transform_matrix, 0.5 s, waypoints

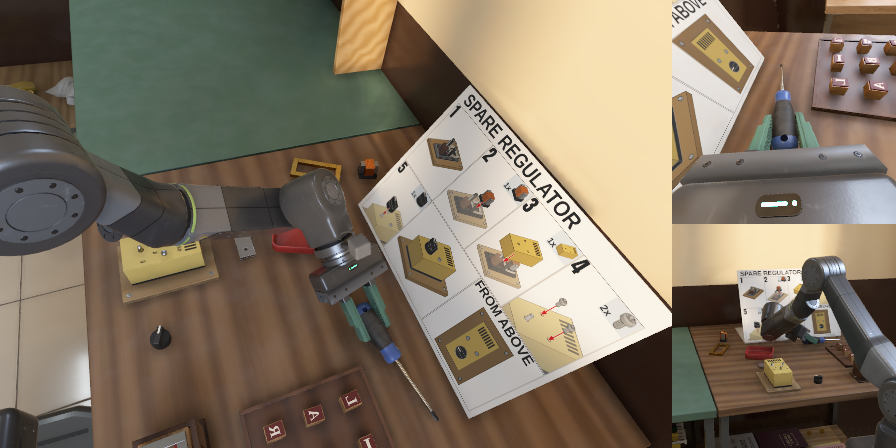R 111 -668 769, -77 -26 -58, -32 95 0, 32. Camera -70 -470 1363, 52 -27 -81, -30 -95 12
matrix: -0.547 -0.325 -0.771 0.111 -0.189 0.946 -0.264 -0.668 0.815 0.001 -0.579 0.769; gripper: 0.032

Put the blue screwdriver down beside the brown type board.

matrix: -0.561 -0.324 -0.762 0.113 -0.190 0.946 -0.263 -0.667 0.806 -0.003 -0.592 0.759; gripper: 0.029
